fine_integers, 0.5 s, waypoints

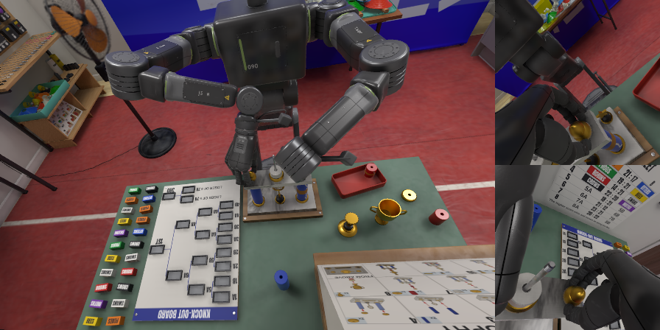R 447 -69 1067, 0 0 -100, 91 -42 0, 24, tips 15 27 125, 24 66 125, 6 66 125, -10 40 66, -21 39 60. L 447 81 1066, 0 0 -100, 100 -9 0, 24, tips 15 -27 125, 24 -66 125, 7 -65 126, -10 -40 66, -22 -39 59. Base. Camera 828 28 1641, -59 -15 -80, -1 98 -18
44727,-6942,106682,-26427,-16886,7,2395,1520,2674,12467,2390,6569,12531,602,6569,12523,-973,3989,6557,-2131,3934,5966,44668,8069,106625,23191,21165,8,2396,1498,-2656,12483,2382,-6592,12534,658,-6513,12603,-972,-4029,6588,-2161,-3946,5908,0,0,0

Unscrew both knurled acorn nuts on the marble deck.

44728,-6985,106631,-18768,-25045,12,573,1666,4670,11828,2294,5661,12257,603,5812,12222,-973,3989,6257,-2036,3936,5623,44617,8096,106583,14185,27999,-68,661,1707,-4729,11871,2306,-5806,12360,547,-5512,12153,-972,-4029,6288,-2042,-3946,5567,4,-9,-1
